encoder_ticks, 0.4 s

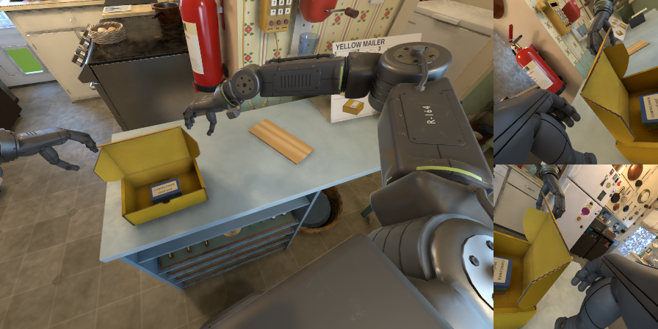R joints 104 51 -111 99 111 -27 -11, 588 -123 972, 8 26 -96, 65 72 25, 45, tips 13 10 104, 18 68 105, 3 68 105, -11 69 102, -23 70 92. L joints 65 45 -52 82 101 -63 -32, 614 169 974, 3 -27 -96, -51 82 -25, 45, tips 13 -10 104, 18 -68 105, 4 -68 105, -10 -69 102, -23 -70 91. Torso joints 680. Base. Head -28 50. Camera 142 -36 1345, 55 -30 -78, -47 -88 1
3227,2629,780,3177,3312,1744,1928,45,13,10,104,18,68,105,3,68,105,-11,69,102,-23,70,92,2787,2564,1451,2984,3196,1329,1681,45,13,-10,104,18,-68,105,4,-68,105,-10,-69,102,-23,-70,91,680,0,0,2048,1729,2618

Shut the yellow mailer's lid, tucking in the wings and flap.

3241,2605,761,3179,3294,1763,1964,46,13,10,105,18,69,105,3,69,105,-11,69,102,-24,70,91,2788,2554,1442,2997,3181,1342,1703,46,13,-10,104,18,-68,106,4,-68,105,-10,-69,102,-23,-70,91,680,0,0,2048,1729,2618
